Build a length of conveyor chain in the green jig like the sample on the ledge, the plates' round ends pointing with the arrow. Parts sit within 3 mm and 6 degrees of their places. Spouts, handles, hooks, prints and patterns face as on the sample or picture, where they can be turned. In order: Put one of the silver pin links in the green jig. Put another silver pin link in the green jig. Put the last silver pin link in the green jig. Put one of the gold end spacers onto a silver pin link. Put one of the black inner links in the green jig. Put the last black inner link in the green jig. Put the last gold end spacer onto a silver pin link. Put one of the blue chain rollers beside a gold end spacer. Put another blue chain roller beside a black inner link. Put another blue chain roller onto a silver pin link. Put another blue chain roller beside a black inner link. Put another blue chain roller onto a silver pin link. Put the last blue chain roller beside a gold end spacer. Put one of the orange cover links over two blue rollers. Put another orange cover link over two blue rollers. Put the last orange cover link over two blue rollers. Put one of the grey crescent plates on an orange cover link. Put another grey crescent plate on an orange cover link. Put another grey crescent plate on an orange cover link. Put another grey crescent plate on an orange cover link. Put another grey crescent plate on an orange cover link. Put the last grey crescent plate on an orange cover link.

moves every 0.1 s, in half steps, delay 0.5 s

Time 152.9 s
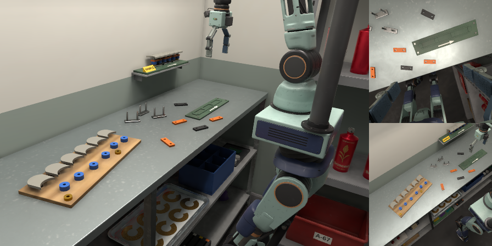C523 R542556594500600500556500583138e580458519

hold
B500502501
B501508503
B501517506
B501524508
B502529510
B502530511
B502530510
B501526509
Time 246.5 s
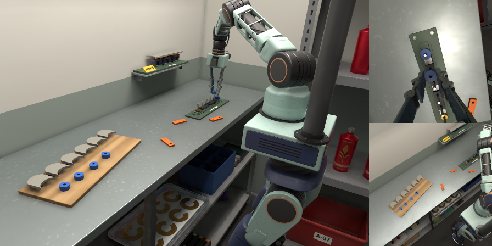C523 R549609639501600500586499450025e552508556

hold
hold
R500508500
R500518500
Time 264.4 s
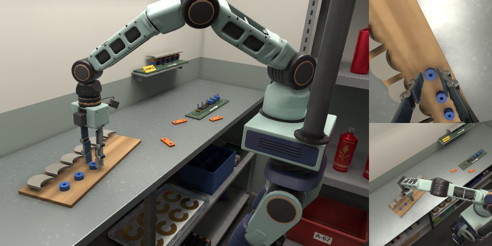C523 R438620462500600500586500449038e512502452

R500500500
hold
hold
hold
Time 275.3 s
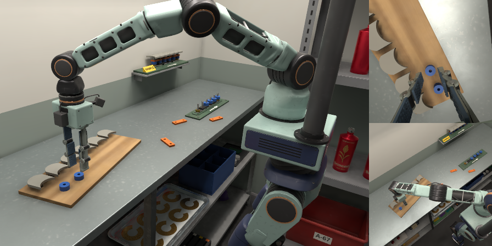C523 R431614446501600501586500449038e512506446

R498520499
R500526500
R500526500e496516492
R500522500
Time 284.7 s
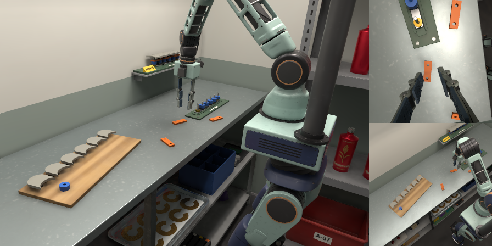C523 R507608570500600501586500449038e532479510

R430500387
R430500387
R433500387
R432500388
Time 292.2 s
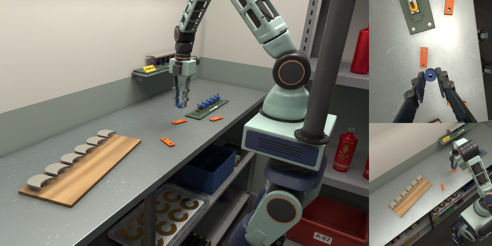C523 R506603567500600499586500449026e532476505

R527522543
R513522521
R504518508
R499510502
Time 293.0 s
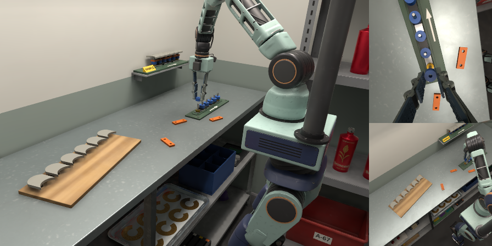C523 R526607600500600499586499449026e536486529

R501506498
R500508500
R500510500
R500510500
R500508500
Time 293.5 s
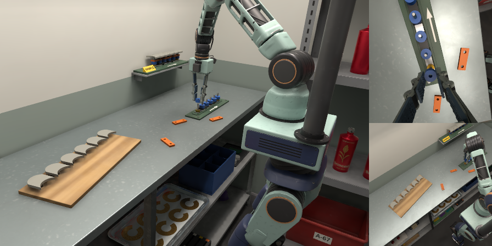C523 R525608601500600500586500449026e536487529

R500504500
hold
hold
R500510500
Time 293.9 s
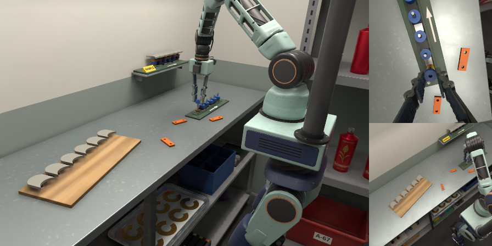C523 R526610600500600500586500449026e536487530

R500520500
R500528500
R502530501
R502524501
R500516500
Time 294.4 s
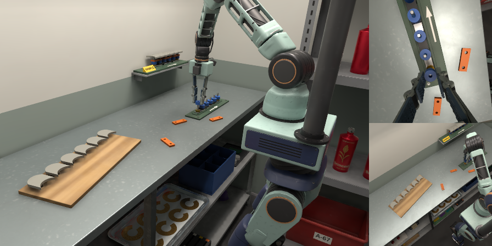C523 R526611600500600500586500449026e536488530

hold
R498502499500500500510
R500500500500500500509
hold
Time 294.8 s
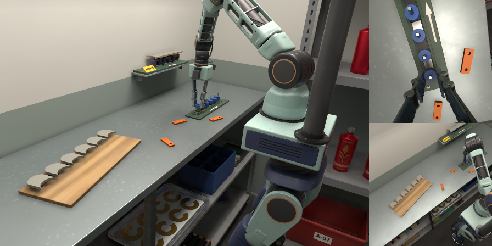C523 R526617600500600500586500449026e535491533

R500500500
hold
hold
R500488500
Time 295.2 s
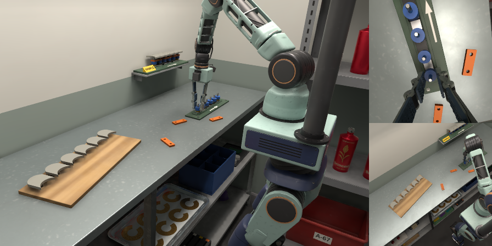C523 R526618600500600500586500449027e534492533

R500472500
R503458497500502500500
R511456493500504500500e504476477
R529470480500512500500
R548486467500520500500
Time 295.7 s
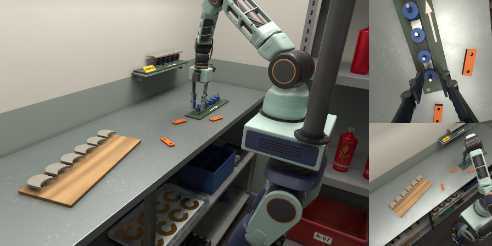C523 R526618600500600500586500449035e535491533

R566496456500526500500
R575502451500530500500
R564512454498528499500
R548524467498524499500
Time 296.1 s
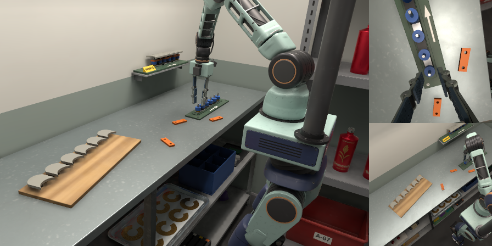C523 R527611600500600500585500448035e536487529

R528538482498516499500
R512544492500510500500
R501534498
R500522500500502500500
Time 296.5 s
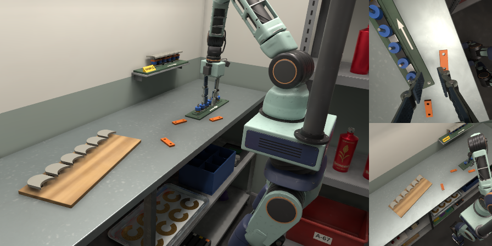C523 R540609591500600501574501433035e540480525

hold
hold
hold
R500508500
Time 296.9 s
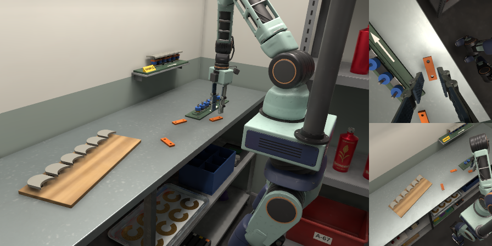C523 R547616586500600500565500424035e541481527

R499516502
R500522503
R502522501
R500516500
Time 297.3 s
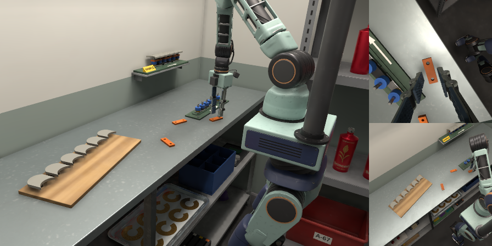C523 R547619586500600500564500423035e541482528

R499510502
R499506502
R500502500
hold
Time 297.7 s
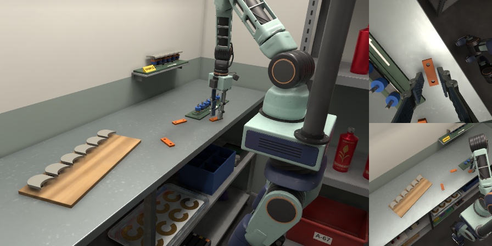C523 R547623587500600500564500423035e540484530

R500500500500500500476
R500500500
hold
hold
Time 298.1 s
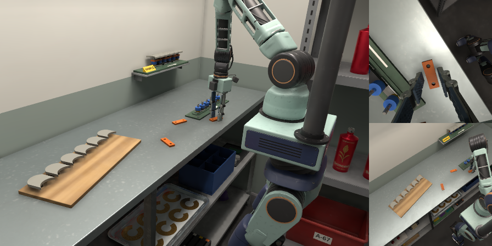C523 R547625587500600500564500423035e540486532

hold
hold
hold
hold
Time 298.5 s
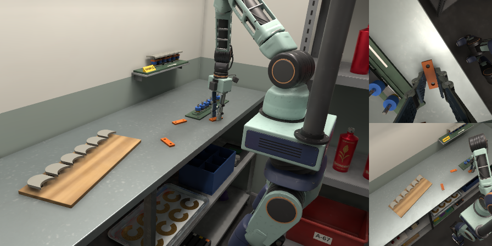C523 R547625587500600500564500423024e540486532

R500486500
R500466500500498500500
R501438506500496500500
R501420514498492499500
R503424537498488499500
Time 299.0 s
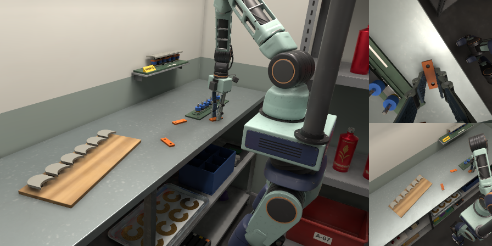C523 R547625587500600500564500423023e540486532

R506440562498486499500
R509464586500484500500
R511484600500484500500
R510496604500484500500
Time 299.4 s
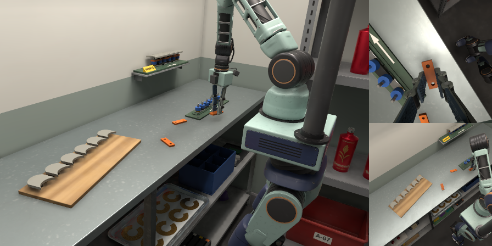C523 R547615588499600501566501425023e541481528

R510500604503482500500
R510500604503482500500
R510500604502484501500
R509500601502486501500
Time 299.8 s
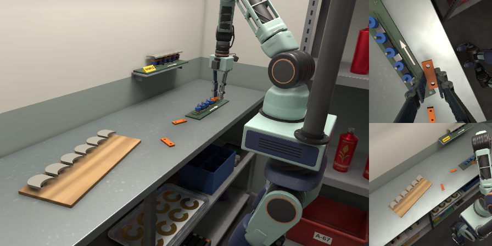C523 R548603602500600499574499432023e544481529

R507502592503488503500
R505512572504492501500
R503522549
R501522527
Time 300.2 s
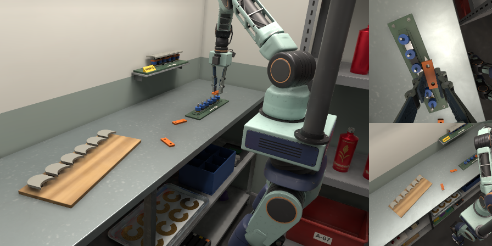C523 R550603625501600499582498443023e547493544

R499516510
R499508502
hold
hold
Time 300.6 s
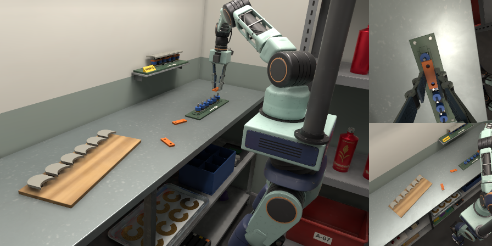C523 R551605642501600499586499449023e553509557

hold
R498504499499498502500
R498508499
R500512500
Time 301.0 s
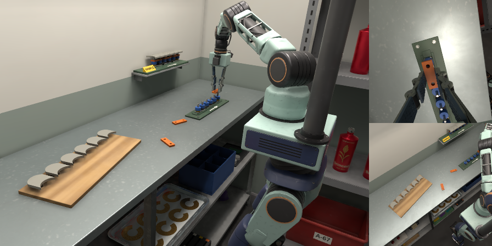C523 R551608644500600500586500449023e554513559

R500512500
R500510500
R500510500
R500508500
hold
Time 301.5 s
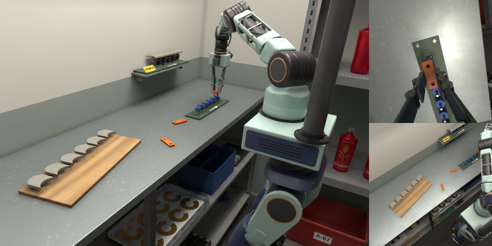C523 R551609644500600500586500450023e554514560

hold
R500516500
R500526500
R500536500
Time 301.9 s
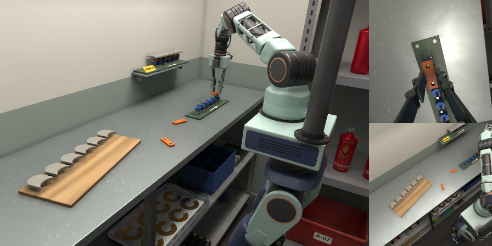C523 R551611644500600500586500450023e554515560

R500544500
R500542500
R500538500
hold
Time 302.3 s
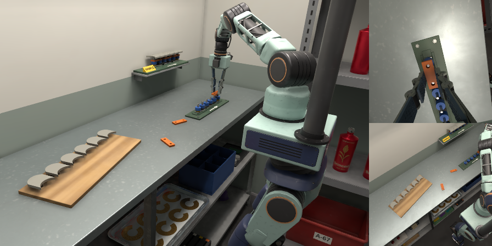C523 R551611644499600500587500450023e554515560

hold
R500516500
R500504500
R500502500
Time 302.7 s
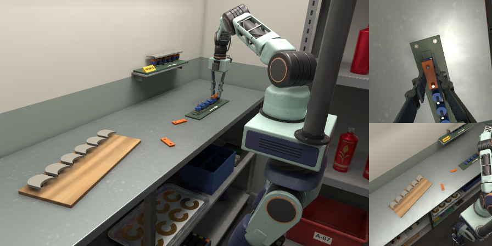C523 R551616644500600501586500450023e554517560

R500502500498500499510
R500502500500500500508
hold
hold
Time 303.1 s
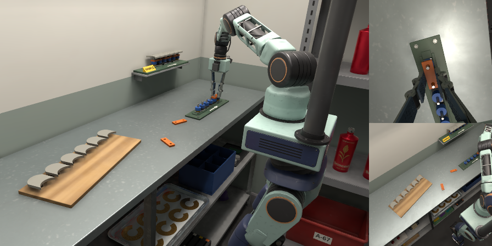C523 R551616644500600500586500450023e554517561

hold
hold
R500484500500500500505
R498468496
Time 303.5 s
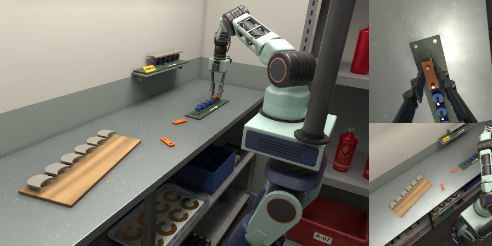C523 R551616644500600500586500450031e554517561

R488458483e483468483
R475458464498502499500
R457474436498506499500
R441492412500510500500
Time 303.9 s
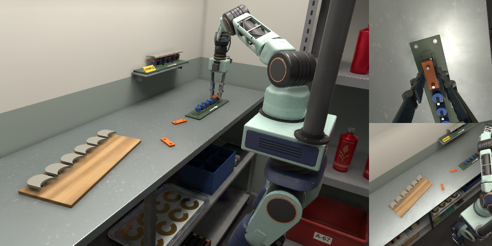C523 R551616644500600500586500450031e554517561

R431500396500514500500
R429500391498516499500
R431500393498516499500
R429502391497516500500
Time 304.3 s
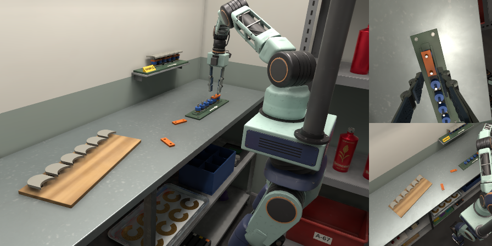C523 R547607639500600500586500449036e551510556

R429502391497518500500e459466424
R429502391498518499500
R429500394498516499500
R431502396499516502500
